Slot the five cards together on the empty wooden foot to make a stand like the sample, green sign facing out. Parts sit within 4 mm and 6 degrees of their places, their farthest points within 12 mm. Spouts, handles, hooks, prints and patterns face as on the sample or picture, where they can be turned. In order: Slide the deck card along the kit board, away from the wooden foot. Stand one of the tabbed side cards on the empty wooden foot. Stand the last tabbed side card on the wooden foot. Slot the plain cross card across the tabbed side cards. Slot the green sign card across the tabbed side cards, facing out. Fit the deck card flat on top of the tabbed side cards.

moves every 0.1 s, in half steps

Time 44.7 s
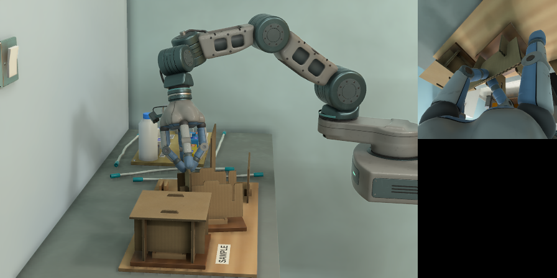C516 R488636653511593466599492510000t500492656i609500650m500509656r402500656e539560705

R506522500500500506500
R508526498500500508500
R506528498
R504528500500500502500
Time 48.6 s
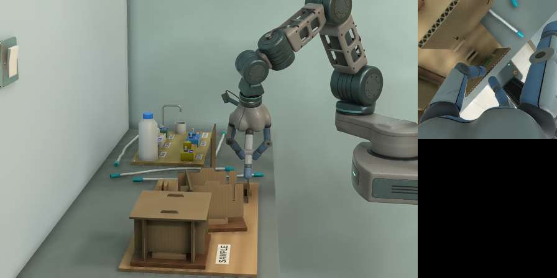C516 R529641702502596529600500492013t500484657i624500638m500516658r376500638e579542714

R500500500
hold
hold
R500506500
R500512500
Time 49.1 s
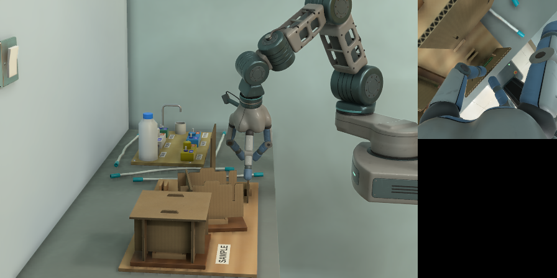C516 R529642701502596529600501492013t500484657i624500638m500516658r376500638e579542714

R500520500
R500524502
R500522502
R500516500
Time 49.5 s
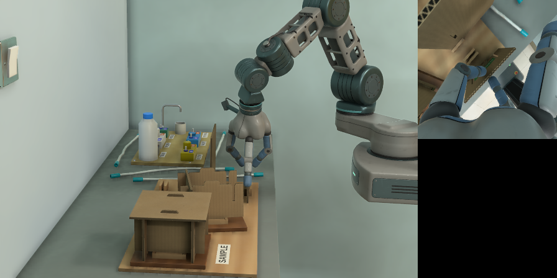C516 R529647702502596529600501492013t500484657i624500638m500516658r376500638e578544713

R500508500
hold
hold
Rt500505500m500494500
hold
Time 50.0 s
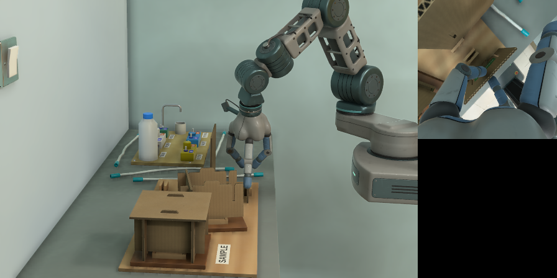C516 R529647702502596529600501492008t500486658i624500638m500514658r376500638e577544713

Rt500505500m500494500
Rt500505500m500494500
Rt500501500m500498499
Rt500509495i499500501m500485491r502500502
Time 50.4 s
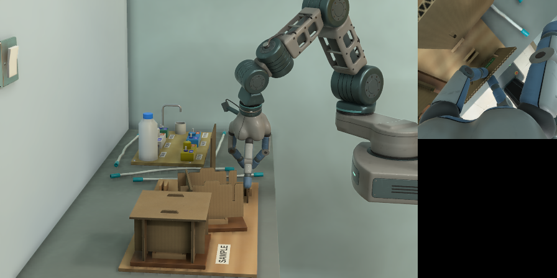C516 R529647702502596529600501492002t500489658i624500638m500510659r376500638e577544713

R500502500t500517489i496500504m500473481r505500504
Rt500522484i493500506m500466473r507500506
Rt500521485i493500506m500467474r507500506
Rt500521486i493500506r507500505
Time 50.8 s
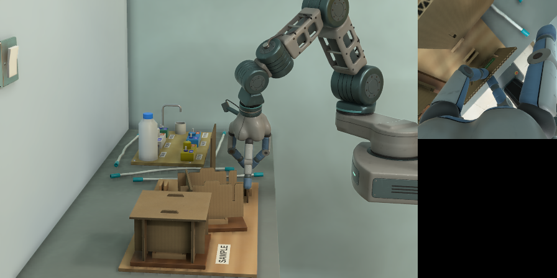C516 R529648702502596529600501492000t500491656i617500644m500508657r383500644e577544713

R500496500i493500505r507500505
R500484500i493500505r507500505
R500466500i494500504r507500505
R500438500i493500504r507500505e520488512
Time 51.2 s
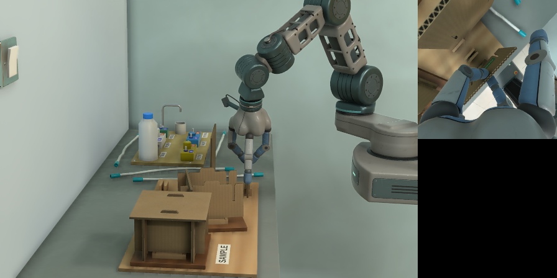C516 R529643702502596529600501492000t500491656i610500650m500508657r391500650e578543714

R500412498500502500500i494500504r507500504
R498398492498516502500i494500503
R494398484496530504500i495500503
R490420474494550506500r504500502
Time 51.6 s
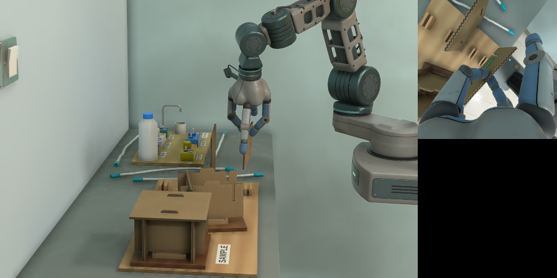C516 R528622699503597526597503477000t500491656i603500654m500508657r397500653e583539717

R489446464492568508500i496500502r504500502
R487472460492576510500
R485488460490576510500i499500500r503500501e488528494
R487498462488576510500i498500500r503500501e496542502
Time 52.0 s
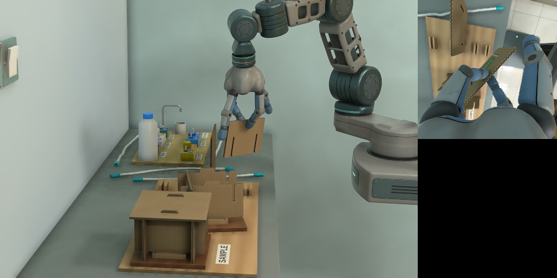C516 R526617691508598516571506430000t500491656i600500655m500508657r401500655e580541715

R487500464488576510500e502554502
R487500462488576510500i498500501m500467475
R487500460488576510500
R487500462488576508500
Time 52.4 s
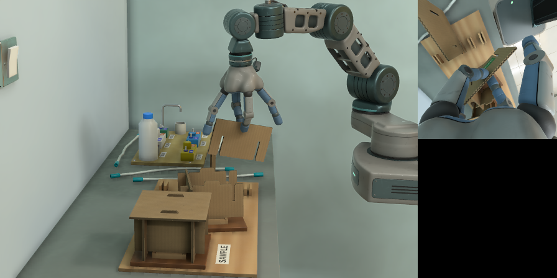C516 R523617682506600505523503403000t500491656i598500656m500508657r403500656e581553714

R487500462490576504500
R485500460490578500500
R483500460490578496500
R485500460490576492500
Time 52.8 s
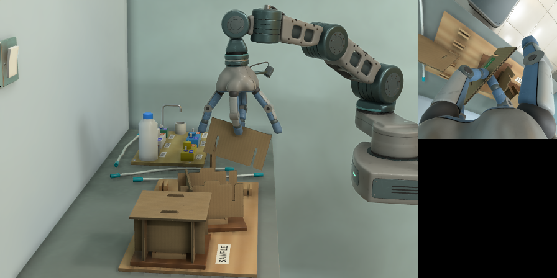C516 R520617674507600494466497406000t500491656i598500656m500508657r403500656e577565709

R485502460488574490500
R485502460488574490500
R487500462490576488500
R487498462490576488500
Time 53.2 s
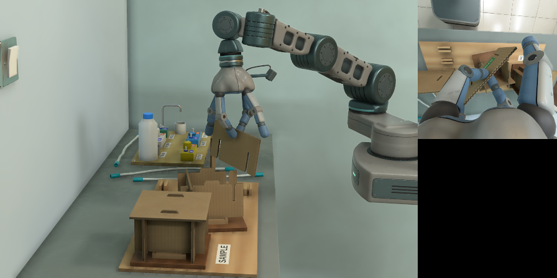C516 R517617665508598482421495439000t500491656i598500656m500508657r403500656e570572704

R487500462490574488500
R487500464490570490500
R490504468490562492500
R494510476494544494500
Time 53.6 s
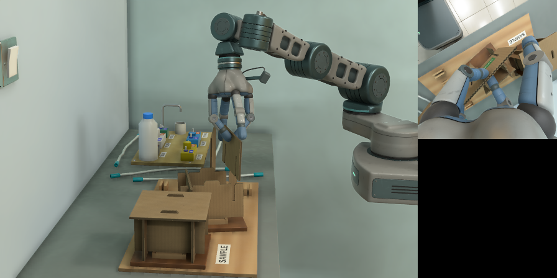C516 R515617658503596472401499483000t500491656i598500656m500508657r403500656e566576699

R496516488496524496500
R498514496
R500506500500502500500
hold
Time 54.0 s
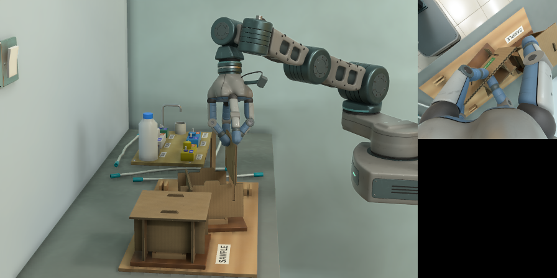C516 R515619657503596471400500490000t500491656i598500656m500508657r403500656e565579698

hold
hold
R500484500504500504500
R502468498510500508500
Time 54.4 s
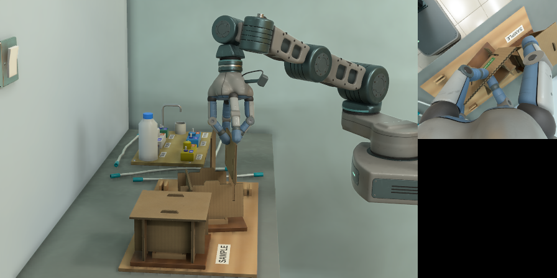C516 R515617657501596473401498490000t500491656i598500656m500508657r403500656e565578698

R510450492522500516500e542432495
R516444488530500524500
R518450488528500524500
R512468490520500516500
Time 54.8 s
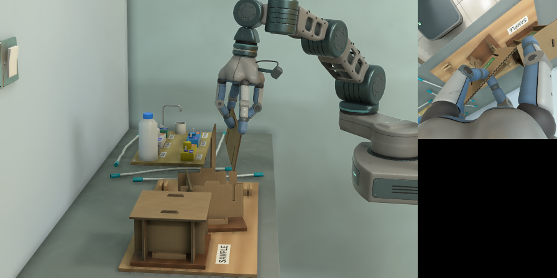C516 R517607655487599491402486488000t500491656i598500656m500508657r403500656e574561696

R504486496510500508500
hold
hold
hold
hold
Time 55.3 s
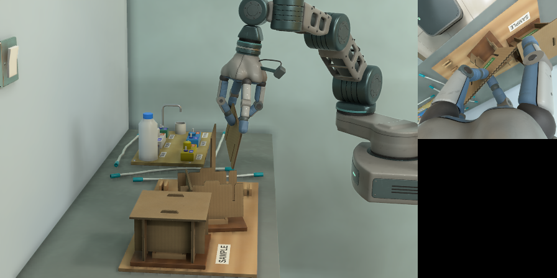C516 R517606655485599494402485488000t500491656i598500656m500508657r403500656e576557696

R500498500
R496494502502500502500
R488490506502502502500e502486514
R484486510500504504500e506482522
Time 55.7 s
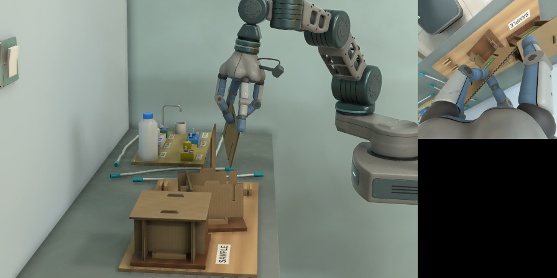C516 R516605656484599495402484489000t500491656i598500656m500508657r403500656e576555697

R484482512e506476528
R486482508500502504500e508468532
R490486504500502504500e511460536
R496490502500502506500e512452534
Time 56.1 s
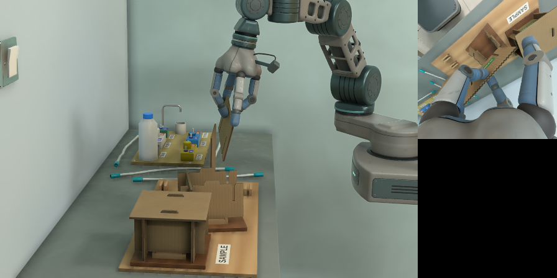C516 R513602657481598496402481490000t500491656i598500656m500508657r403500656e578549703

R502494500e510456528
R508498498500500504500e510460520
R512502496500500504500e512462518
R516504496500500504500e510466512
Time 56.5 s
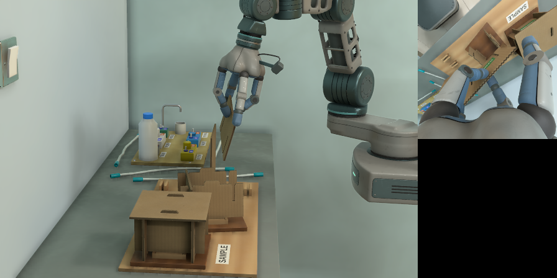C516 R515602657478597496403478491000t500491656i598500656m500508657r403500656e580540708

R516506496e510478510
R514506496500500502500e508486506
R510502498
hold
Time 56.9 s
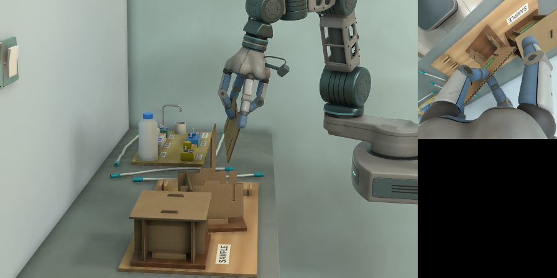C516 R517603656477597496403476491000t500491656i598500656m500508657r403500656e582536709

hold
hold
R496508500496500496500
R494516502490498490500
R490526504482498482500
